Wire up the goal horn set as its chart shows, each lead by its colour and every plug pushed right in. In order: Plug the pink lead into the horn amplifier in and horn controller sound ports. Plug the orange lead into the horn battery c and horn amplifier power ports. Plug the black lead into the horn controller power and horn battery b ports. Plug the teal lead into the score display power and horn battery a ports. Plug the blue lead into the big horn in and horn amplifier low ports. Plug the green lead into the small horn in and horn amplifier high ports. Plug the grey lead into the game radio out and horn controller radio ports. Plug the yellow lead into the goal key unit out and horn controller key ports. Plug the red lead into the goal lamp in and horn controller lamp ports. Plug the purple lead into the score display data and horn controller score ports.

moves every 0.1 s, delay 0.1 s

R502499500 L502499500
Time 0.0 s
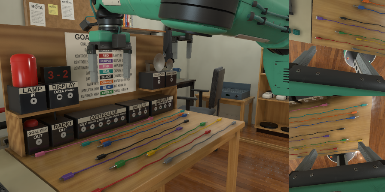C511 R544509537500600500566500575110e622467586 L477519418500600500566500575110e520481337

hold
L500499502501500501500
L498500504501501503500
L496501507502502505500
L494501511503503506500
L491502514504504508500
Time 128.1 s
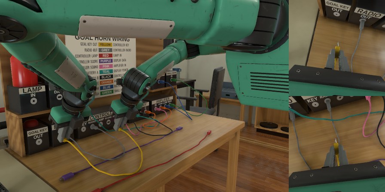C511 R472572465465586537572499570011e547495512 L431569435462586535566499575011e456482332

R457504522500496500500 L471507516500501501500
R460503526 L475510514
R464504525500499501500 L479512511
R472504520 L484510509501501500500
R480504516 L488507507
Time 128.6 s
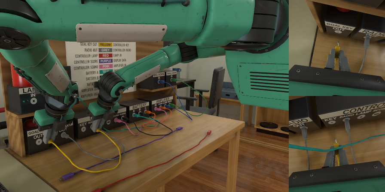C511 R450576474464587534568499574011e543498504 L417574442462586535567499574011e452484341

R490502509 L494503503
hold
hold
hold
hold
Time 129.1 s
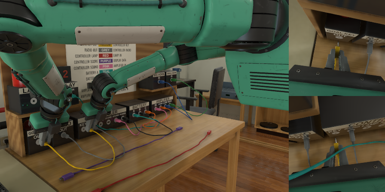C511 R444577478463586534568500574011e542500501 L413576444463585536568498574011e451485344

hold
R502499501 L502499501
R503499502 L503498501
L503498501
hold
hold
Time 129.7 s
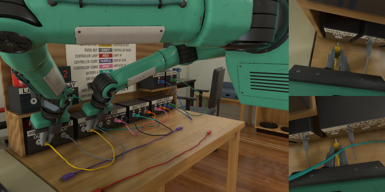C511 R445577479463586534568500574011e543500502 L414576445463585536568498574011e451485344

hold
R499501502 L499501501
R496504504 L497502503
R496505505 L496503504
R497503504 L497502504
R498501504 L497501503
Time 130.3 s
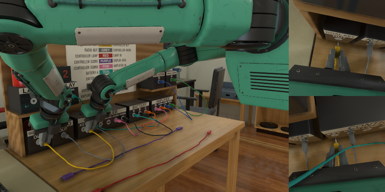C511 R443579480463586535568500574011e542501501 L412577446463585536567498574011e451486346

R498500503 L498500503
R498499503 L499500503
R498499502 L499499503
R499499502 L499499502
R499499502 L498499503
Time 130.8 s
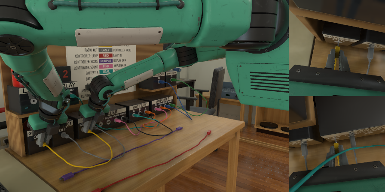C511 R441579481463586535568500574011e542502499 L410578447463585536567498574011e451486348

R499499502
hold
hold
R497499504 L497499504
R494499507 L494499507
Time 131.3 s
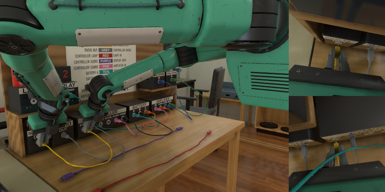C511 R441579482463586534568500573011e542502499 L410577447463586536567498574011e450486348

R492499509 L492499508
R492499509 L492499509500500501500e497497514
R492499509 L492499509e498498512
L493499507
R498499503 L498499503
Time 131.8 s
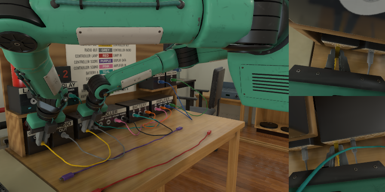C511 R439579483464587534568499573011e541503497 L408577449463586535567499574011e450485352

R501499500 L501499500
R502499499 L502499499
R503499499 L503499499
R503499499 L503498499
hold
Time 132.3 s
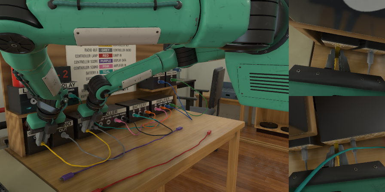C511 R439579483463586535568500574011e541503498 L408578449462585536567499574011e450485350

hold
R503499499500500500512 L503498499500500500512
hold
hold
L501499500
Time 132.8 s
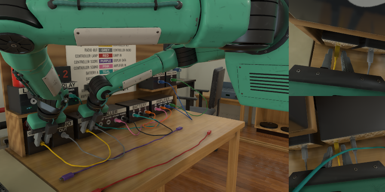C511 R440579483462586535567500574023e542502499 L409577449462585536567499574023e450485350

R505497498 L505498497
R512494491 L512495491
R521490483 L520490483
R527487476e505494512 L527487476
R531486473500500500486 L531486472500500500486
